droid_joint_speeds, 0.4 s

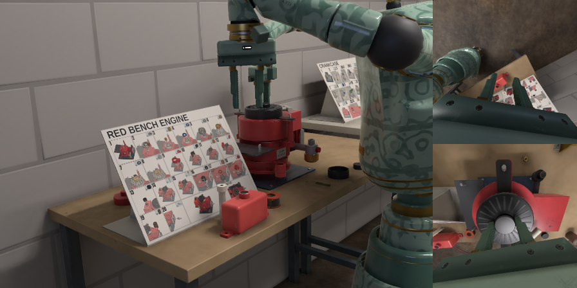R joints 126 50 -116 120 130 -93 120, 424 -219 1008, 0 0 -100, -46 -89 0, 43. L joints 111 66 -81 96 152 -141 1, 468 399 1111, 1 -1 -100, 100 10 0, 34. Torso joints 303. Base. Camera 458 1359 1263, 8 -97 -24, -100 -7 -5

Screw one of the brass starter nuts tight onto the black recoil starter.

[0.01, 0.00, 0.00, 0.00, 0.01, 0.00, 0.00, 0.48, 0.00, 0.00, 0.00, 0.00, 0.00, 0.00, 0.00, 0.69, 0.000, 0.000, 0.000, 0.000]
